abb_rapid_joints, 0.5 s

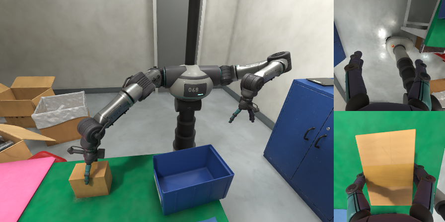R joints 104 12 -48 55 -137 54 -49, 401 -440 868, 5 -21 -98, -100 -1 -5, 65, tips 0 -39 97, 8 37 97, -8 37 97. L joints 129 51 57 126 109 76 -24, 270 170 951, 0 0 -100, 0 -100 0, 83, tips 0 50 96, 8 -49 97, -8 -49 97. Torso joints 292. Camera 808 -233 1322, -86 12 -49, 13 99 1
T_ROB_R: MoveAbsJ [104.2,12.0,-48.0,54.5,-137.4,54.0,-48.8], vmax, fine, tool0;
T_ROB_R: g_MoveTo 65.2;
T_ROB_R: Set_thumb [0.0,-39.5,96.9];
T_ROB_R: Set_index [7.6,37.0,97.2];
T_ROB_R: Set_middle [-7.6,37.1,97.2];
T_ROB_L: MoveAbsJ [129.0,51.3,57.2,126.3,108.8,76.1,-24.2], vmax, fine, tool0;
T_ROB_L: g_MoveTo 83.2;
T_ROB_L: Set_thumb [0.0,50.0,96.0];
T_ROB_L: Set_index [7.6,-49.3,96.7];
T_ROB_L: Set_middle [-7.6,-49.3,96.7];
Set_torso [291.7];

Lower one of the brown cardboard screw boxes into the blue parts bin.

T_ROB_R: MoveAbsJ [107.4,11.1,-49.5,55.8,-138.1,56.3,-49.2], vmax, fine, tool0;
T_ROB_R: g_MoveTo 49.1;
T_ROB_R: Set_thumb [0.0,-13.4,94.9];
T_ROB_R: Set_index [7.6,12.0,95.2];
T_ROB_R: Set_middle [-7.6,12.1,95.2];
T_ROB_L: MoveAbsJ [129.0,51.3,57.2,126.4,108.7,76.1,-24.2], vmax, fine, tool0;
